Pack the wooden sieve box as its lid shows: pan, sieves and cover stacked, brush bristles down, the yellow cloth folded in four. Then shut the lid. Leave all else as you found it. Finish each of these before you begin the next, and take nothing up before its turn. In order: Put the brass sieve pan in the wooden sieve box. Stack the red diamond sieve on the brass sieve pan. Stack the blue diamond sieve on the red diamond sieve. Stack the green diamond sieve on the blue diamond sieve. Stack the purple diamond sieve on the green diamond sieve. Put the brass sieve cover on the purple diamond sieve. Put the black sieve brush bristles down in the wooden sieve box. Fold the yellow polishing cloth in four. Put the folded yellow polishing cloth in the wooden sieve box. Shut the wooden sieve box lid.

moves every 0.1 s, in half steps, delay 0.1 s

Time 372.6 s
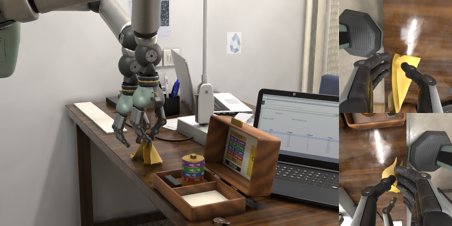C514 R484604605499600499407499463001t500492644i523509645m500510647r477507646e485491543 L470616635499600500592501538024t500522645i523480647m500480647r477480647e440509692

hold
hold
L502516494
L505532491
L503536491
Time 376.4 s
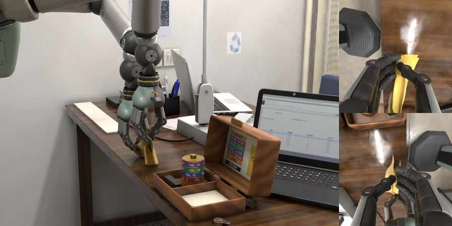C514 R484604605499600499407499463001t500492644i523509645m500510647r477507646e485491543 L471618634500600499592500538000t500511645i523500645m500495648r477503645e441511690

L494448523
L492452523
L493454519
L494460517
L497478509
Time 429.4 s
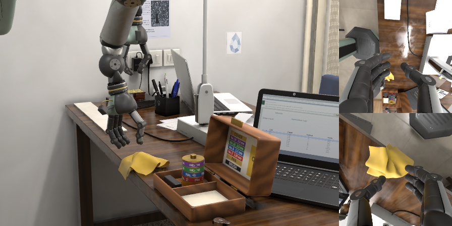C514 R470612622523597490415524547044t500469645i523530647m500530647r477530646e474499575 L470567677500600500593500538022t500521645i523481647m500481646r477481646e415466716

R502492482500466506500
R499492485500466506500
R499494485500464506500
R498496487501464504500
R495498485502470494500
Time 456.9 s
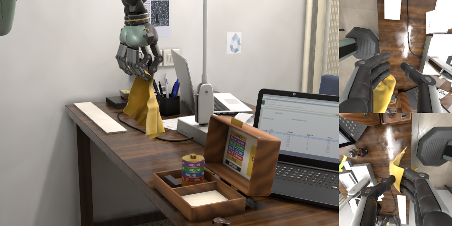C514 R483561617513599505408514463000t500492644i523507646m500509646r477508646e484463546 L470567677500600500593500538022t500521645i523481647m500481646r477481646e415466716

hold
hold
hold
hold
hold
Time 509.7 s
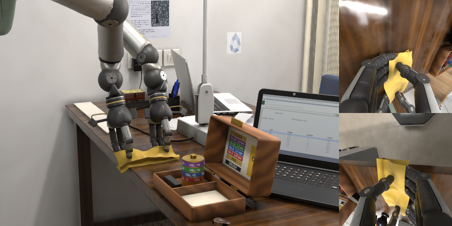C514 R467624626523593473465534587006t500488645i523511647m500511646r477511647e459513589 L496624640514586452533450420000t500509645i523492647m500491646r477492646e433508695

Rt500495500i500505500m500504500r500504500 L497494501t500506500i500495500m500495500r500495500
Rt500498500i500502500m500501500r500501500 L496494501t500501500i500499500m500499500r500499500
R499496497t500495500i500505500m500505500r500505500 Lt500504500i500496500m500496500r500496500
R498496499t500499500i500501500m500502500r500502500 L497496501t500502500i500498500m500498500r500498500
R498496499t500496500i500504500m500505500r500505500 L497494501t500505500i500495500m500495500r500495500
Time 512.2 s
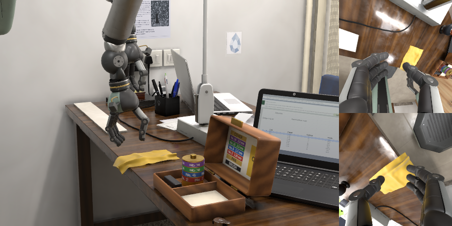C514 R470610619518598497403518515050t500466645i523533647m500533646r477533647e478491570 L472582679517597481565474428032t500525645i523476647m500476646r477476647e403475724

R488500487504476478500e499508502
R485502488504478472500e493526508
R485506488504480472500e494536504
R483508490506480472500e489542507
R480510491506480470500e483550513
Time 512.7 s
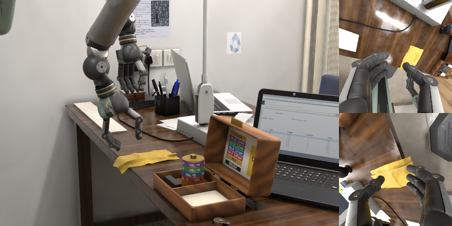C514 R468611617538592506408538494050t500466645i523533647m500533646r477533647e478494570 L472582679517597481564474428032t500525645i523476647m500476646r477476647e402475724

R479512493504480470500e477556517
R477514492504480470500e473554522
R477514492506480470500e469556521
R479514493506480472500e470564506
R487508495504488482500e485566476
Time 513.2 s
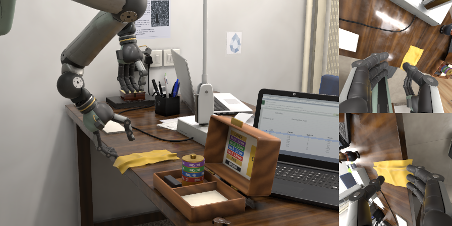C514 R462614616560577521426564478050t500466645i523533647m500533646r477533647e470512575 L472582679517597480564474428032t500525645i523476647m500476646r477476647e403475724

Re501562445
R501498496501500498500e503558433
Re499556432
R499498497e494554434
R499498497e492546438
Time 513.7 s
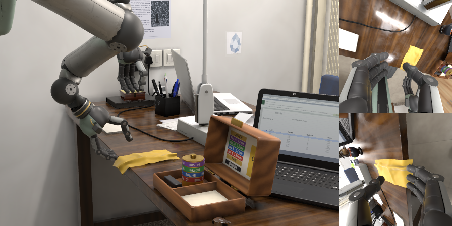C514 R462615615562576522428565477050t500466645i523533647m500533646r477533647e469529558 L472582679517597481564474428032t500525645i523476647m500476646r477476647e403475724

Re493536442
R497498497501498496500t500498500i500502500m500502500r500502500e493526453
R487508495504492484500t500494500i500505500m500506500r500505500e496508488
R474522491507488475500i500506500r500506500
R463536491511492470500
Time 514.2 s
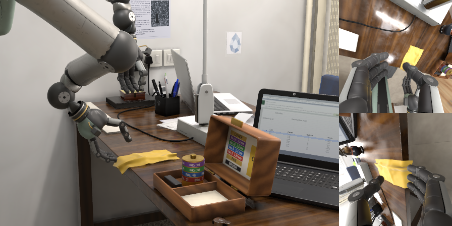C514 R460617615566571525434571475055t500463645i523536647m500536646r477535647e466536549 L472582679517597481564474428032t500525645i523476647m500476646r477476647e403475724

R458548492513498469500
R457556491513500469500i500501500
R461552490513500471500
R469542491511500476500
R477530494506500483500
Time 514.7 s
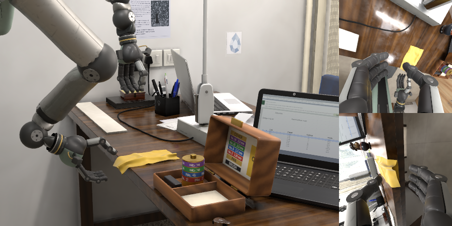C514 R451630613582546534458589483061t500460645i523539647m500539646r477539647e454544561 L472582679517597481564474428032t500525645i523476647m500476646r477476647e403475724

R489512496503500492500
hold
hold
hold
L504512476502504501500t500498500i500502500m500502500r500502500
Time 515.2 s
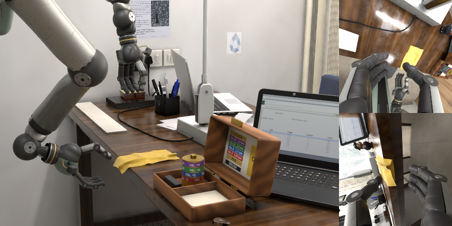C514 R449632613585541535462591485061t500460645i523539647m500539646r477539647e447548565 L472582679517597481564474428032t500525645i523476647m500476646r477476647e403475724

R499500497 L512526453503508503500t500499500i500501500m500500501r500501500
L521538435505512504500t500496499i500502500m500502500r500502500
L524542428506516502500t500499500m500501500
L522546421506516502500t500499500
L521544425508516503500t500495499i500502499m500503499r500502499
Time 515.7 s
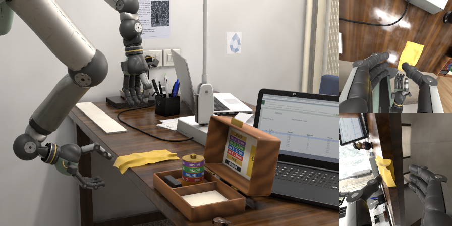C514 R449632613585541534462591485061t500460645i523539647m500539646r477539647e447547565 L476592664513598482557478421028t500523645i523478647m500477647r477478647e416479717

L521544425507516505500t500499500i500501500m500502500r500501500
L523546423507516505500t500498500i500501500r500501500e574528424
L523546423506516502500t500495499i500503500m500503500r500503500e566530424
L524546421506516502500t500501500i500499500m500499500r500499500
L520546426508516503500t500501500i500501500m500501500r500501500
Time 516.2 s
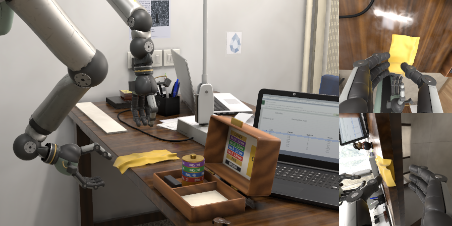C514 R449632613585541534462591485061t500460645i523539647m500539646r477539647e447548565 L483605644507599487545485412022t500520644i523480646m500480646r477480646e435486698

L519546428508514503500t500502501
L516550442509510503500
L512552453509504503500
L507546469508500503500
L503542480508500503500
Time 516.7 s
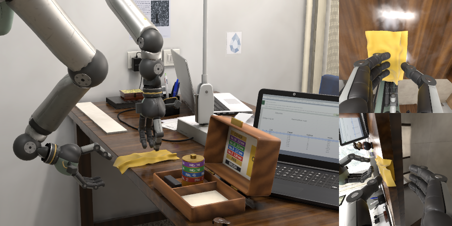C514 R449632613585541535462591485061t500460645i523539647m500539646r477539647e447548565 L487620628501600494538494408024t500522645i523480646m500480646r477480646e447499673

L500534494
L499528497
L497516501
L500504500
hold
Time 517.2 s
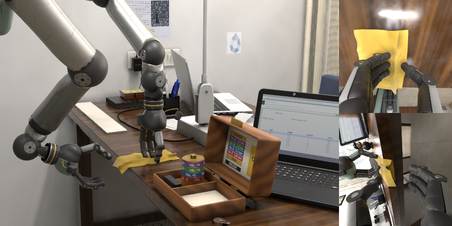C514 R449632613585541535462591485061t500460645i523539647m500539646r477539647e447548565 L488626627501600497538496407023t500522645i523481646m500481646r477481646e448503669

Li500499501m500499501r500499501
Lt500498500i500500501m500500501r500500501
R500498500 L499502497t500497499
L499504496t500493498i500502500m500502500r500502500
L500504494t500489497i500504499m500505499r500505499
L500504494t500490496i500505498m500506498
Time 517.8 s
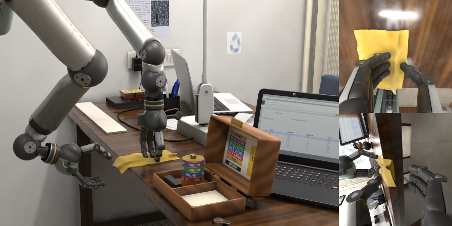C514 R449632613585541535462591485061t500460645i523539647m500539646r477539647e447547565 L488625627501600497538497407019t500518644i523482646m500482646r477481646e448504668

L500502494t500492497i500505499r500505499
L498500493t500495498m500504499r500504499
L498500493
L500500494t500498500i500502500
Lt500498500m500502500r500502500
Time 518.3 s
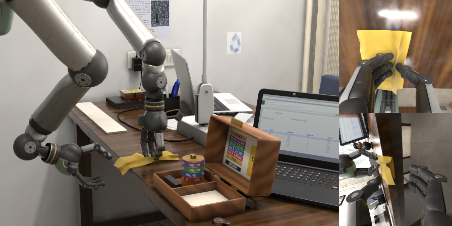C514 R449632613585541535462591485061t500460645i523539647m500539646r477539647e447547565 L488626626501600497537496407003t500509641i523487645m500488645r477487645e448504667

L499498496t500498500i500502500
Lt500498500m500502500r500502500
Lt500498500i500502500
Lt500498500m500502500r500502500
Li500502500
Lt500497500m500503500r500502500
Lt500497499i500502500
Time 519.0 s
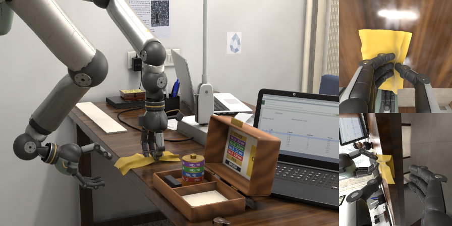C514 R449632613585541535462591485061t500460645i523539647m500539646r477539647e447548565 L489626625501600496537496407000t500507642i523491645m500489645r477491645e448504667

L499496497502500501500t500499500i500500501
L500490494506500502500m500502500
L504488489509500503500t500501501r500499501
L506492483513500505500
L507496481515500505500t500501501
L505498480513500505500
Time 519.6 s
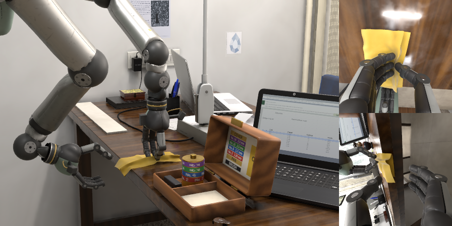C514 R449632613585541534462591485061t500460645i523539647m500539646r477539647e447548565 L490624623498600503538503407000t500507643i523490646m500490646r477491645e450504660

L503498486509500503500m500501500
L500498494
hold
hold
hold
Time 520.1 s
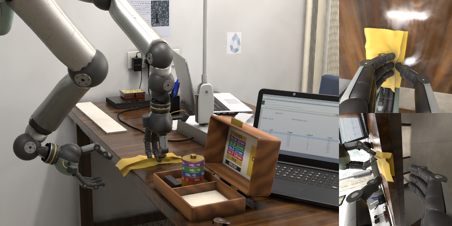C514 R449632613585541535462591485061t500460645i523539647m500539646r477539647e447548565 L491624620496599509537510408000t500508643i523490646m500490646r477490646e450505651

Lt500501500
R508500501
R526502505
R540502508
R545500512
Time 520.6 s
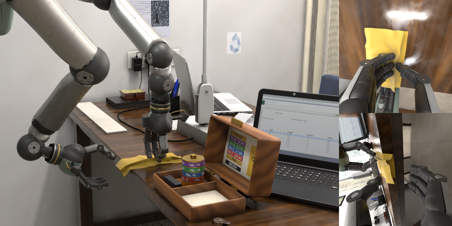C514 R453632613585541535462591485061t500460645i523539647m500539646r477539647e448546566 L491624620496599509537510408001t500509643i523490646m500490646r477490646e450505651

R540500512
R536498513
R532498511
R531496513
R522496510t500501500
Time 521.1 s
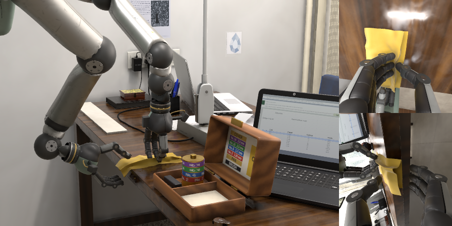C514 R464633617585540535462591485061t500460645i523539647m500539646r477539647e452540571 L491624620496599509537510408001t500509643i523490646m500491646r477490646e450505651

R507496505t500504500i500498500m500498500r500498500
R498494499t500501500m500499500r500499500
R497494497t500504500i500495500m500495500r500495500
R496494499t500505500i500495500m500495500r500495500
R496494499i500495500m500495500r500495500
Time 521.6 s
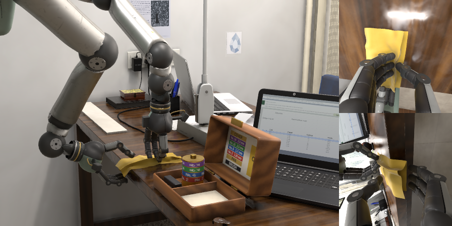C514 R466632618585541534462591485056t500462645i523536647m500536646r477536647e453539572 L491624620496599509537510408001t500509643i523490646m500491646r477490646e450505651

R496494499t500505500i500495500m500495500r500495500
R496494499t500505500i500495500m500495500r500495500
R496494499t500505500i500495500m500495500r500495500
R497494497t500505500i500495500m500495500r500495500
R497494497t500505500i500494500m500495500r500495500
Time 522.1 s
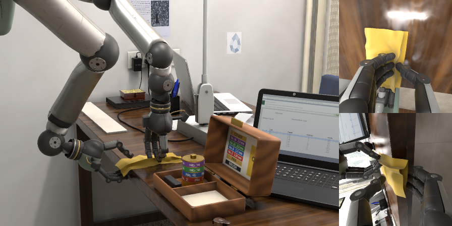C514 R465630618585541534462591485043t500469645i523529647m500529647r477530647e454539571 L491624621496599509537510408001t500509643i523490646m500491646r477490646e450505651

R496494499t500505500m500495500r500495500
R496494501t500506500i500494500m500495500r500495500
R494494498t500502500i500499500m500499500r500498500
R494494498t500504499i500497500m500498500r500498500
R496494499t500502500
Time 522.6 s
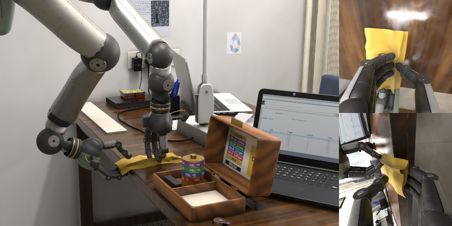C514 R464629617585541534462591485031t500475645i523523647m500524646r477524647e454539570 L491624621496599509537510408001t500509643i523490646m500491646r477490646e450505651

R496494499t500505500i500495500m500495500r500495500
R496494499i500494500r500495500
R494494498t500505500m500495500r500495500
Rt500501500i500499500m500499500r500499500
Rt500504498i500498499m500498499r500498499
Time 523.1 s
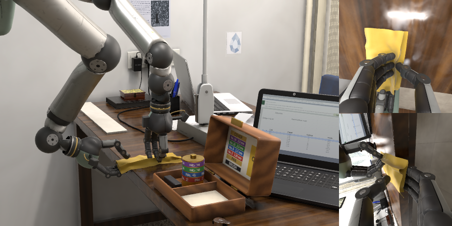C514 R464628617585541534462591485021t500480645i523517647m500519646r477519647e455539568 L491624621496599509537510408001t500509643i523490646m500491646r477490646e450505651

Rt500501500i500499500m500499500r500499500
Rt500502500
Rt500505499i500497499m500498500r500498500
Rt500509497i500495498m500496499r500495499
R497500501t500500501i500501500m500499500r500499500
Ri500502500
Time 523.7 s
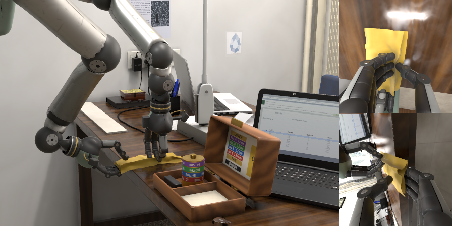C514 R464628617585541534462591485012t500486643i523514645m500516646r477515646e455539568 L491624621496599509537510408001t500509643i523490646m500491646r477490646e450505651

Ri500503501
hold
Rt500499500
Rt500501499i500499500m500499500r500499500
R498500499t500502499i500499500m500500501r500499500 L499502497504500501500e497516484
R496502499t500506498i500498499m500498499r500498499 L499506496506500502500e494524475
R496502499t500503500i500498500m500498500r500498500 L498504495506500502500
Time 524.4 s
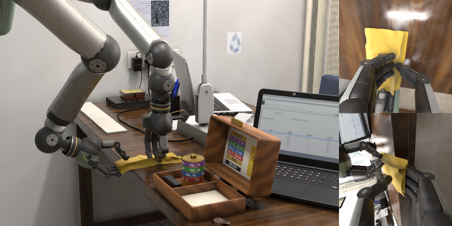C514 R463629617585541534462591485014t500484644i523516646m500516647r477515646e454539569 L491625620495599511537512408001t500509643i523490646m500491646r477490646e450507649

R496502499t500504500i500496500m500495500r500496500 L499498496
R496502499t500502501i500497501 Lt500501500i500499500m500499500r500499500
R496502499i500496501m500496501r500496501 L499496497t500504502i500498501m500498501r500498501
Rt500502500i500499500m500499500r500499500 Lt500507502i500495501m500495501r500495501
Rt500506498i500497499m500497499r500497499 L499496497t500505502i500497501m500497501r500497501
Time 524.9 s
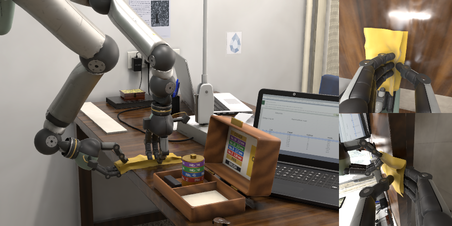C514 R463629617585541534462591485006t500488645i523512647m500511647r477512646e454540569 L491625620494599513537514408002t500510643i523490646m500490646r477490646e450508647

Rt500501500i500499500m500498500r500499500 L499498497t500507500i500495500m500494500r500495500
Rt500499500i500499500m500499500 L499494497498500499500t500505500i500496500r500496500
L498478499492500497500e502492535
Rt500498501 L497460508487500495500
L492450523486498493500
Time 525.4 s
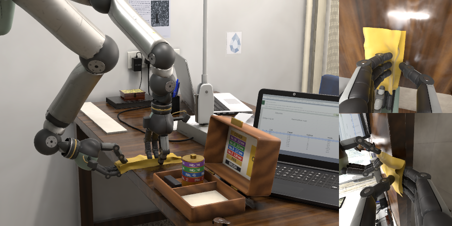C514 R463630617585541534462591485003t500489644i523510647m500510647r477510647e454540569 L491623619495599511537512408016t500517645i523484646m500484647r477484647e450507650

L485446537486494493500
L476444561486490493500
L470446583487486493500
L467446592487484493500
L466444594487484493500
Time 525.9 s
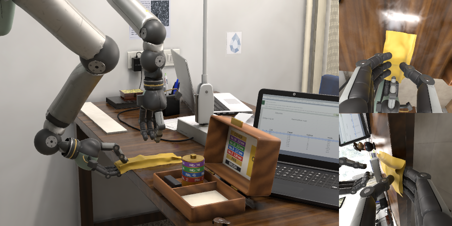C514 R463630617585541534462591485004t500488645i523510647m500510647r477510647e454540569 L487609632502600498544497410017t500518645i523483647m500483647r477483647e445496680

L467446592487484493500
L468448590487484493500
L467446592489484494500
L468446590489484494500
L466448588489486494500
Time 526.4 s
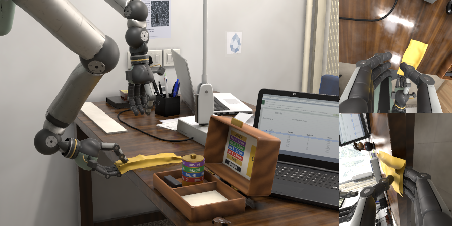C514 R463630617585541534462591485004t500488645i523510647m500510647r477510647e454540569 L479594658510599488556484419017t500518645i523483647m500483647r477483647e424486710

L468448589489486494500e405472564
L474460567491488495500
L483470547495492496500
L492484523496496499500
hold
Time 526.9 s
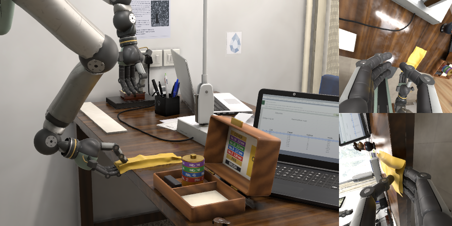C514 R463630617585541534462591485004t500488645i523510647m500510647r477510647e454540569 L472583678518597481564474428017t500518645i523483647m500483647r477483647e401481725

hold
hold
Rt500502500i500498500m500498500r500498500
Rt500505500i500495500m500495500r500495500
Rr500495500
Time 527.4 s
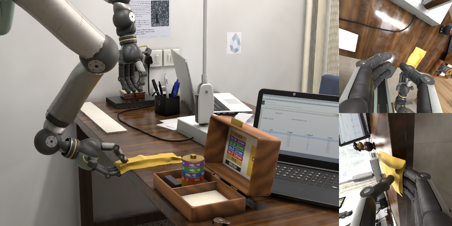C514 R463630617585541534462591485003t500489645i523510647m500509647r477510647e454540569 L472582679518596480565473428017t500518645i523483647m500483647r477483647e400481726

Rt500505500i500495500m500495500r500494500
Rt500507499i500495500m500493499r500494500
Rt500505499i500495500m500492499r500494500
Rt500505498i500499499m500495498r500499499
Rt500508497i500498499m500493497r500498499
